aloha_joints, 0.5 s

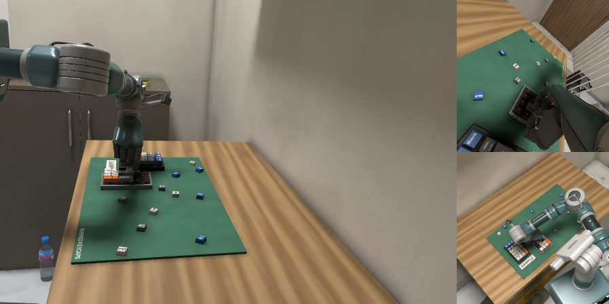R joints 91 12 -106 99 81 -106 167, 469 4 41, -1 8 -100, 17 -98 -8, 8, tips 17 30 107, 18 63 108, 7 43 73, -10 41 62, -22 40 57. Torso joints 649. Base. Camera 634 -1065 463, 8 95 -32, 99 -5 9
[1.592, 0.209, -1.848, 1.722, 1.414, -1.849, 2.911, 0.08, 0.017, 0.030, 0.107, 0.018, 0.063, 0.108, 0.007, 0.043, 0.073, -0.010, 0.041, 0.062, -0.022, 0.040, 0.057, 0.649, 0.000, 0.000, 0.000]

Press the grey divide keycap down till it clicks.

[1.567, 0.205, -1.864, 1.710, 1.389, -1.831, 2.911, 0.08, 0.018, 0.031, 0.106, 0.018, 0.064, 0.108, 0.007, 0.043, 0.073, -0.010, 0.041, 0.065, -0.021, 0.040, 0.058, 0.649, 0.000, 0.000, 0.000]
